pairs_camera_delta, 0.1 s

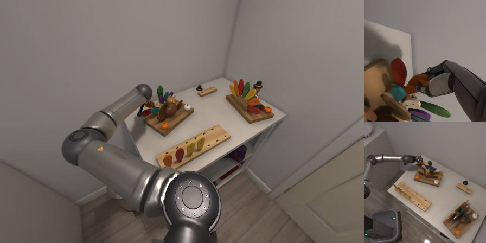R -183 -102 767, 31 27 91, -79 -46 41, 3, tips 14 30 105, 21 45 106, 6 46 106, -8 36 46. Base. Head -78 45. Camera 1455, 0 -71 -71

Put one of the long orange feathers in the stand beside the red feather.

position x=+0 y=+0 z=+1 grip=+5 thumb thumb_x=+0 thumb_y=-3 thumb_z=+0 index index_x=+0 index_y=+3 index_z=+0 middle middle_x=+0 middle_y=+3 middle_z=+0 ring ring_x=+0 ring_y=+0 ring_z=+0 | base forward=+0 left=+0 turn_left=+0.0
